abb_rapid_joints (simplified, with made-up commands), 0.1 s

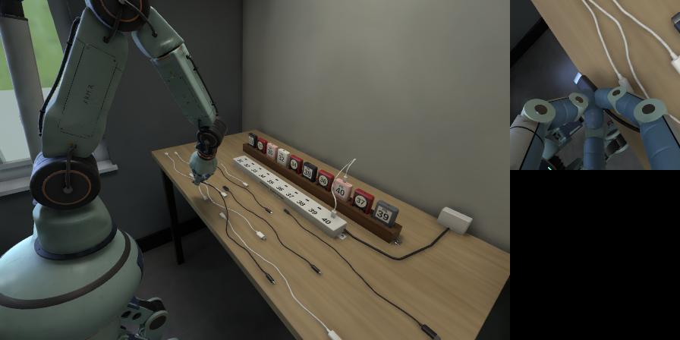R joints 2 13 133 50 40 26, 326 112 95, -2 49 -87, 33 -82 -46, 0, tips 0 -7 147, 7 3 147, -7 3 146. Torso joints 278. Base. Camera 28 -621 556, 53 70 -48, 81 -59 3
MoveAbsJ [1.7,13.5,133.0,50.0,39.6,25.6], v10, fine, tool0;
g_MoveTo 0.0;
Set_thumb [0.0,-7.0,147.0];
Set_index [7.3,3.0,146.8];
Set_middle [-6.8,3.0,146.5];
Set_torso [277.9];
Set_base [0.0,0.0,0.0];

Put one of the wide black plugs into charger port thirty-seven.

MoveAbsJ [0.0,9.7,133.6,41.7,35.9,28.1], v400, fine, tool0;
Set_thumb [0.0,0.1,143.3];
Set_index [-1.0,-0.3,142.6];
Set_middle [1.3,-1.3,141.8];
